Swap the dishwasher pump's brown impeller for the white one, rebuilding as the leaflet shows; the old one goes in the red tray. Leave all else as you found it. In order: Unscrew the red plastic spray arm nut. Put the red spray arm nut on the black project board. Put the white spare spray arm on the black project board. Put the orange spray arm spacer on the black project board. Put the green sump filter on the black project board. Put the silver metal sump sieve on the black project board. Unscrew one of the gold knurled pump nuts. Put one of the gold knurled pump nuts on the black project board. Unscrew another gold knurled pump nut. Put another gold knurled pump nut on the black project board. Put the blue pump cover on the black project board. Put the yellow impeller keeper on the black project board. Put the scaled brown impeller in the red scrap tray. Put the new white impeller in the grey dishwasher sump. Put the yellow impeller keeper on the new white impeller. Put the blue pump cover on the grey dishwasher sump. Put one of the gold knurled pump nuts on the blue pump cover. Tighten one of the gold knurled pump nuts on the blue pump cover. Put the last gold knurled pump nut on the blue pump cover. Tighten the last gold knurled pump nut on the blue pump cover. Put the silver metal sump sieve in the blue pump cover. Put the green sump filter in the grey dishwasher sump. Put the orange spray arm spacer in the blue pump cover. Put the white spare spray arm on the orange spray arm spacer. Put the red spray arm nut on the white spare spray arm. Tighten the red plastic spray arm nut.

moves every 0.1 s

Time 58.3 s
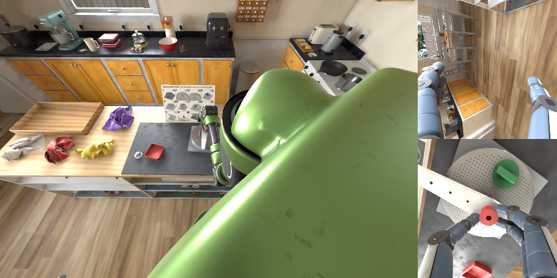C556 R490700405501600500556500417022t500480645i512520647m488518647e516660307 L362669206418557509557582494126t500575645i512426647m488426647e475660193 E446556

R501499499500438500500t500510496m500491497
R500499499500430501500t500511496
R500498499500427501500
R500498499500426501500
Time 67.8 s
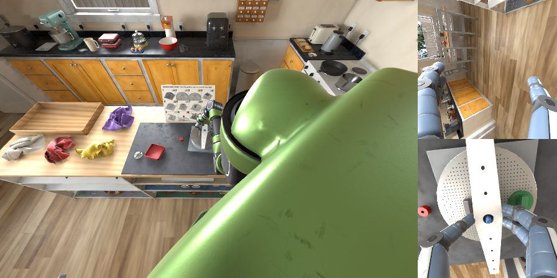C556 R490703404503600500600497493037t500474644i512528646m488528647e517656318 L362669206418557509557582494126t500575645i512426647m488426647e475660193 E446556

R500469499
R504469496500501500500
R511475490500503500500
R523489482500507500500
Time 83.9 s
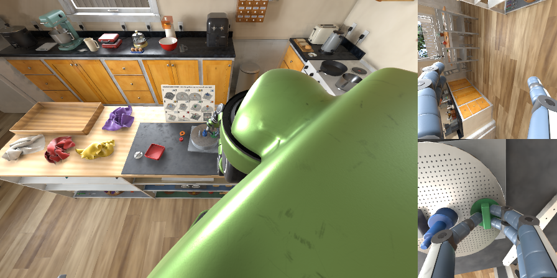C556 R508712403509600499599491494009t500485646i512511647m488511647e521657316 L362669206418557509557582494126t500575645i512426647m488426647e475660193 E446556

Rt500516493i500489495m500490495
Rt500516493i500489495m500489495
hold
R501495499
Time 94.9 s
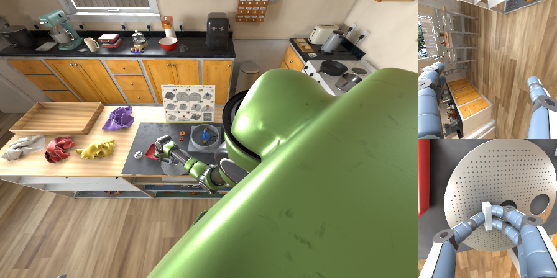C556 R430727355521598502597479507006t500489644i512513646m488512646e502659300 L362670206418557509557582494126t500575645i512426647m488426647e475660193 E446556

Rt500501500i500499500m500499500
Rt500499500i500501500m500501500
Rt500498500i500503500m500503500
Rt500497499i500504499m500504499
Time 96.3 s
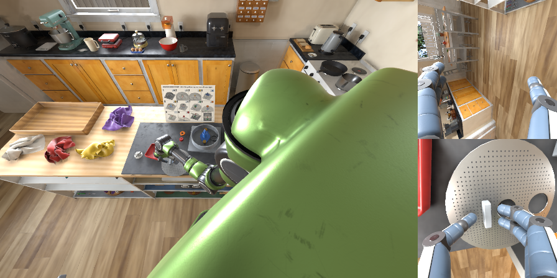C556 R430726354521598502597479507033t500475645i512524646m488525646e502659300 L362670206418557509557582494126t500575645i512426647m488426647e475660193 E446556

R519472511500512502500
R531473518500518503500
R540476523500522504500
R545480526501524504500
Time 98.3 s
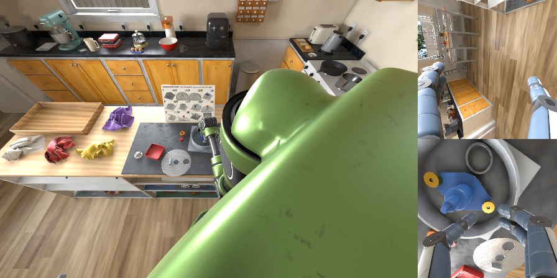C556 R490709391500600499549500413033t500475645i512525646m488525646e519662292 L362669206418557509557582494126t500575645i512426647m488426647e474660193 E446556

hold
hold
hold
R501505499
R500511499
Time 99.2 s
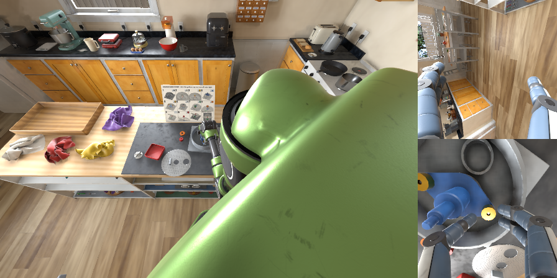C556 R490716391500600500549499413033t500475645i512525646m488525646e519662292 L362669206418557509557582494126t500575645i512426647m488426647e475660193 E446556

R501507499
hold
hold
hold
Rt500508500i500492500m500492500
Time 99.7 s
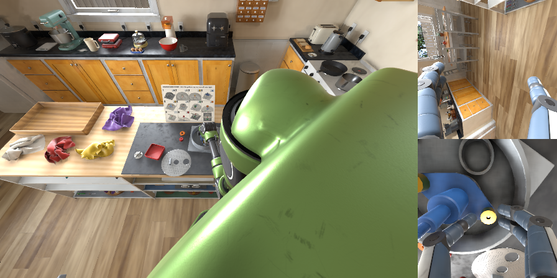C556 R490718391500600500549500413033t500475645i512525646m488525646e519662291 L362669206418557509557582494126t500575645i512426647m488426647e475660193 E446556

Rt500502500i500499500m500499500
Rt500507498i500495499m500494499
Rt500505500i500495500m500495500
Rt500504500i500496500m500496500
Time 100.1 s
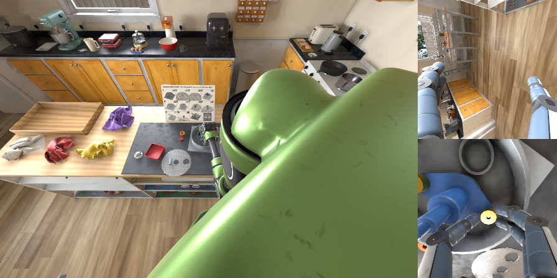C556 R490718391500600500549500413022t500480645i512520646m488520646e519662291 L362669206418557509557582494126t500575645i512426647m488426647e475660193 E446556

Rt500498501i500496501m500496501
Rt500501500i500499500m500499500
Rt500508497i500495498m500494498
Rt500514495i500491496m500490496
Rt500514494i500490496m500489495
R501499499500498500500t500511496i500493498m500491497
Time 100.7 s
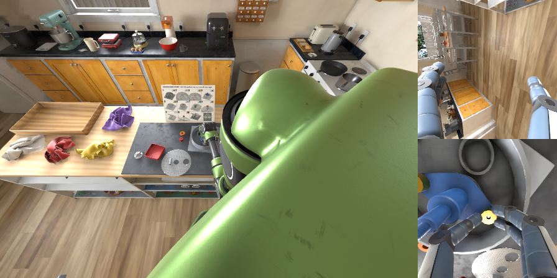C556 R490718391500600500549500413015t500484644i512515646m488517646e519662291 L362669206418557509557582494126t500575645i512426647m488426647e475660193 E446556

R501499499500494500500
R500499499500488501500
R500499499500480500500
R500499498500469500500
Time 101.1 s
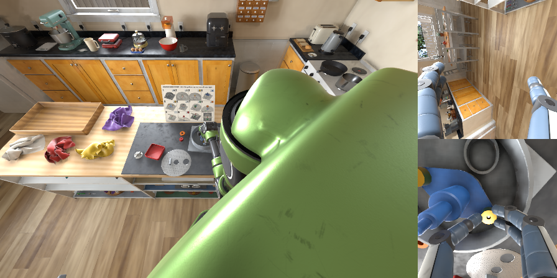C556 R490718391500600500558500419015t500484645i512515646m488517646e519662292 L362669206418557509557582494126t500575645i512426647m488426647e475660193 E446556

R500499498500456500500
R500499498500446500500
R501499498500440501500t500511496i500492497m500490497
R501499498500438501500t500513495i500491497m500489496
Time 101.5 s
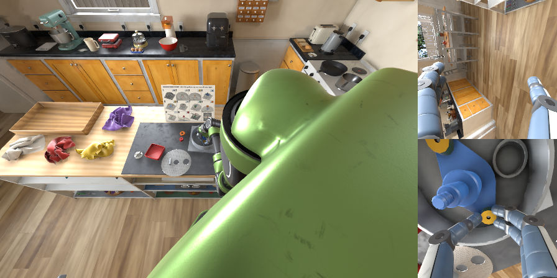C556 R490718390501600500592499461015t500483645i512515646m488516646e519661298 L362669206418557509557582494126t500575645i512426647m488426647e475660193 E446556

R501499498500437501500t500515494i500490496m500488496
R501499498500437500500i500490496
R501499498499438500500
R501499498499448500500i500490496
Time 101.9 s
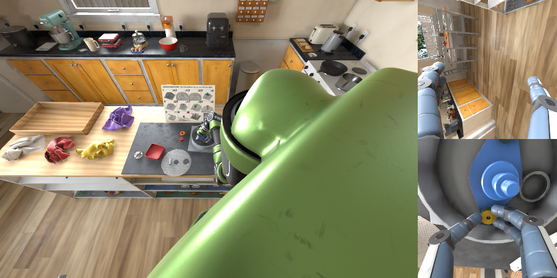C556 R490718390500600501595499530014t500483645i512515646m488516646e518659309 L362669206418557509557582494126t500575645i512426647m488426647e475660193 E446556

R501499498499467500500
hold
R501499498499495500500t500510496i500494498m500492497
hold
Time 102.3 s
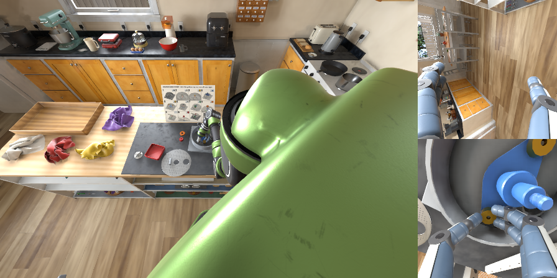C556 R490718390500600501583500556015t500483645i512515646m488516646e517657314 L362669206418557509557582494126t500575645i512426647m488426647e475660193 E446556

Rt500511496i500493498
Rt500509497i500494498m500493498
R501499499500502500500t500503499i500498499m500497499
R501499499500507500500t500499500i500501500m500501500
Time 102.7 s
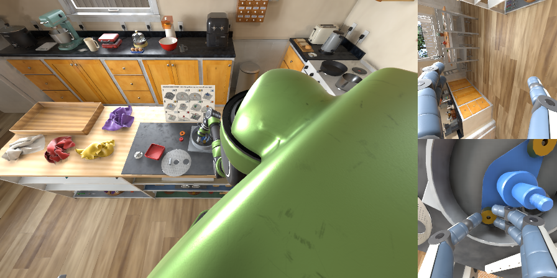C556 R490718390500600500583500556016t500483645i512516646m488517646e517657314 L362669206418557509557582494126t500575645i512426647m488426647e475660193 E446556

R501500499500524500500t500498500i500502500m500502500
R501500499500543500500t500497500i500503500m500503500
R501500500500559500500t500497500i500503500m500503500
R500499500501568500500i500503500
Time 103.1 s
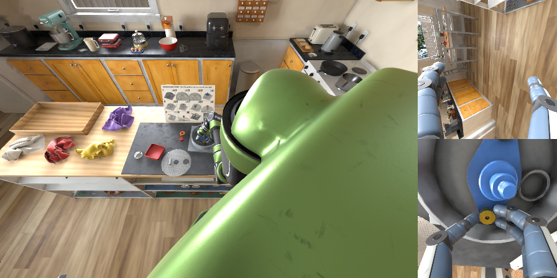C556 R490718390501600500599499511023t500479645i512519646m488520647e518659308 L362669206418557509557582494126t500575645i512426647m488426647e475660193 E446556

R500498500501572500500
R500498500501573501500i500501500
R500498500501573501500i500501500m500501500
R500499500502569501500t500499500i500501500
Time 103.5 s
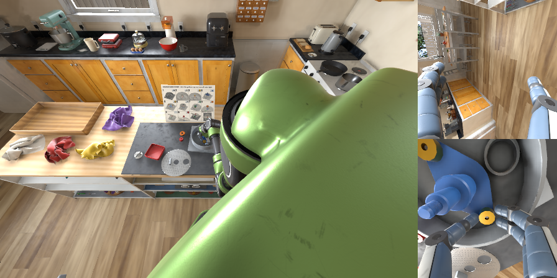C556 R490718391500600498576498435025t500478645i512520646m488521647e519662296 L362669206418557509557582494126t500575645i512426647m488426647e475660193 E446556

R499498501503550501500
R499498501503528500500
Ri500501500
hold
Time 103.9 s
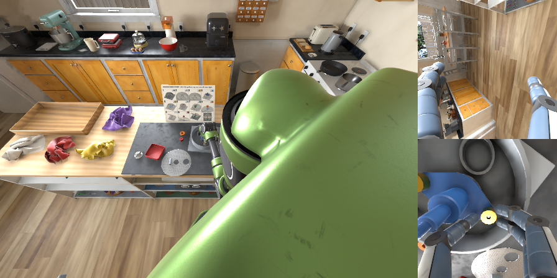C556 R490718391500600501549500413026t500478645i512521646m488521647e519662292 L362670206418557509557582494126t500575645i512426647m488426647e475660193 E446556

R501499499500501500500
hold
hold
R501500499500499500500t500504500i500496500m500495500
R501500499500498500500
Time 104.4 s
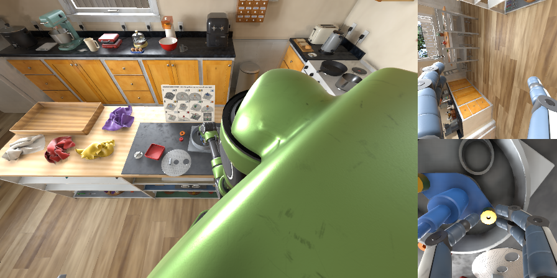C556 R490718391500600500549500413023t500479645i512520646m488519647e519662291 L362669206418557509557582494126t500575645i512426647m488426647e475660193 E446556

R500500499500496500500m500495500
R500499499500495500500t500504501i500496501m500495500
R500499499500493500500i500496501m500500499
R501499499500490500500t500501500i500501500m500498499
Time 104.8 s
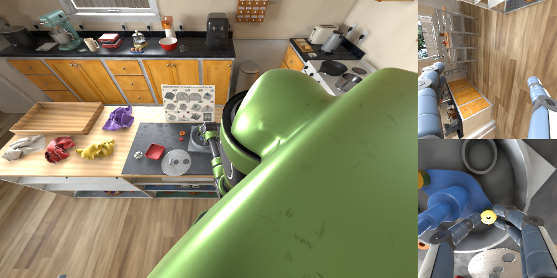C556 R490718391500600500554500416018t500482646i512517647m488517647e519662292 L362669206418557509557582494126t500575645i512426647m488426647e475660193 E446556

R501499499500478500500t500503498i500498498m500495498
R501499499500463500500t500506497i500496498m500493498
R500499499500447500500t500505498i500497499m500495499
R500499498500436500500t500506498i500497499
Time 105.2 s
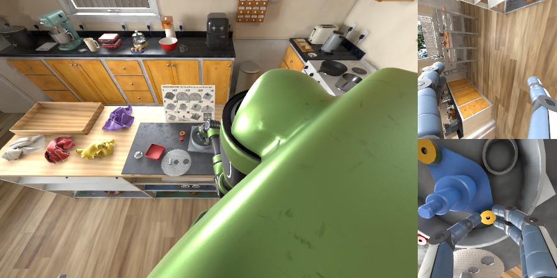C556 R490718391501600500584499446016t500482645i512516646m488516646e519662295 L362669206418557509557582494126t500575645i512426647m488426647e475660193 E446556

R500499498500429501500t500507497i500497499m500495498
R500499498500427501500t500508497i500496499m500494498
R501499498499426501500t500509497m500493498
R501499498499430501500i500495498
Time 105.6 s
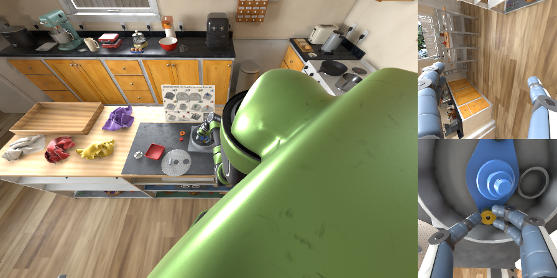C556 R490718390501600501597499524016t500483645i512515646m488515646e518660306 L362669206418557509557582494126t500575645i512426647m488426647e475660193 E446556

R501498498499449501500
R500498498499471501500t500509497
hold
Rt500506498i500498499m500495498
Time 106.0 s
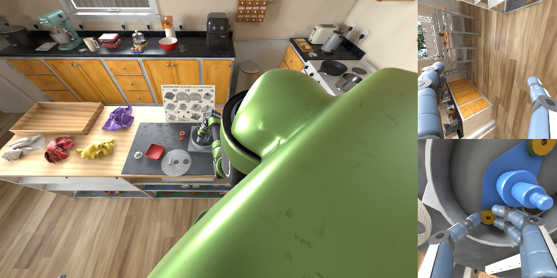C556 R490718390499600501583500556015t500483645i512516646m488516647e517657314 L362669206418557509557582494126t500575645i512426647m488426647e475660192 E446556

Rt500505498
R501499499
Ri500497499
R501499499500501500500t500503499i500498499m500497499
R501499499500503500500t500501500i500500501m500500501
R500499499500515500500t500499500i500502500m500502500
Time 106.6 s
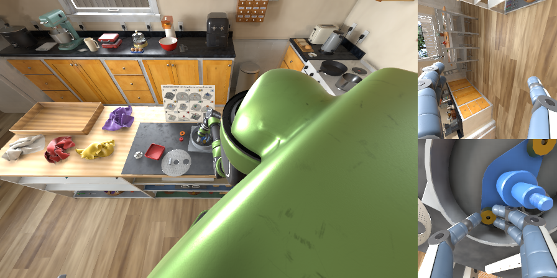C556 R490718390500600500583500556017t500482645i512516646m488516647e517657314 L362669206418557509557582494126t500575645i512426647m488426647e475660193 E446556

R500499499500533500500t500497500i500503500m500503500
R500499500500552500500t500497500i500504500m500504500
R501499500500564500500i500503500
R500499499500570500500t500498500m500503500
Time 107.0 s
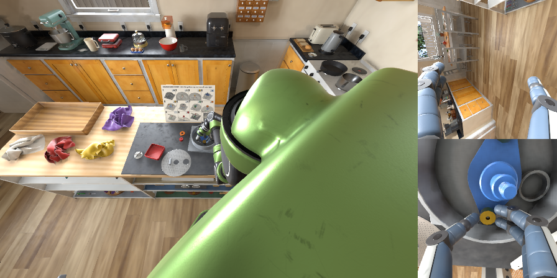C556 R490718390501600500599499511024t500479645i512520646m488520647e518660307 L362669206418557509557582494126t500575645i512426647m488426647e475660193 E446556

R500499499501573501500i500501500
R500499499501573501500
R500499500502572501500i500501500
R500498501502561501500
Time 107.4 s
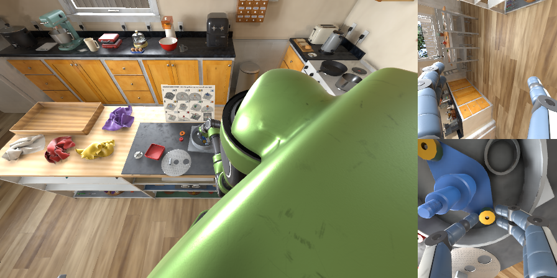C556 R490718390500600498576499434026t500478645i512521646m488522647e519662295 L362669206418557509557582494126t500575645i512426647m488426647e475660193 E446556

R500498501502539500500
R500498501502519500500
R500499500i500501501
hold
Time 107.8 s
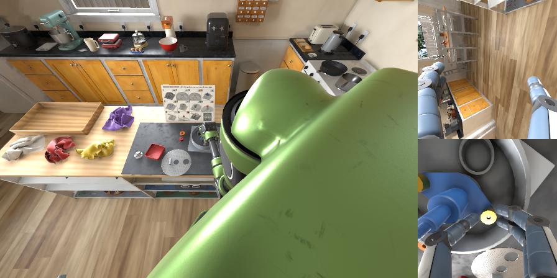C556 R490718391500600500549500413027t500478645i512521646m488522647e519662292 L362670206418557509557582494126t500575645i512426647m488426647e475660193 E446556

Rt500499500
Rt500503500i500496500m500496500
R501499499500499500500t500504501i500494500m500495500
R501499499500498500500i500494500m500495500
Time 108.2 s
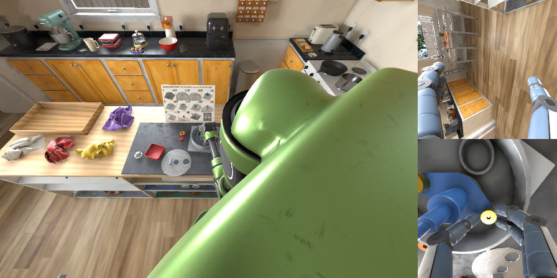C556 R490718391500600500549500413021t500480646i512518647m488519647e519662291 L362669206418557509557582494126t500575645i512426647m488426647e475660193 E446556

R501499499500496500500t500505500i500494500m500494500
R501499499500495500500t500502499i500498499m500498499
R500499499500493500500t500505497i500497498m500496498
R500499499500491500500t500507497i500496498m500495498
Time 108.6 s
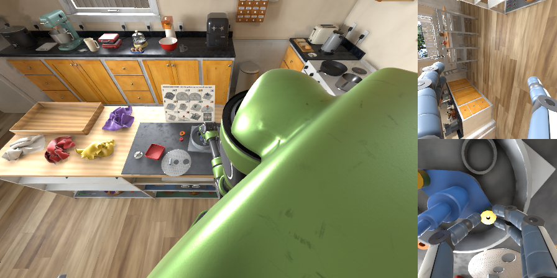C556 R490718391500600500554500416017t500482645i512516646m488517646e519662292 L362669206418557509557582494126t500575645i512426647m488426647e475660193 E446556

R500499499500479500500
R501499499500465500500i500495498m500495498
R501499498500449500500
R500499498500437500500m500494498
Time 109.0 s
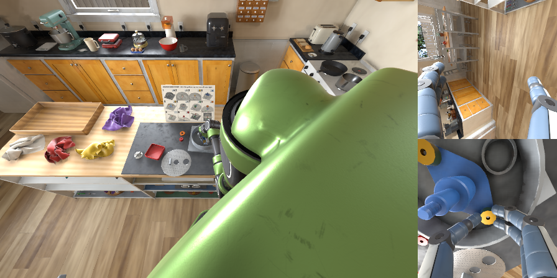C556 R490718391501600500578499437016t500482645i512515646m488516646e519662295 L362669206418557509557582494126t500575645i512426647m488426647e475660193 E446556

R500499498500430501500t500508497
R500499498500427501500t500509497i500494498m500494498
R500499498500426501500
R501498498499428501500
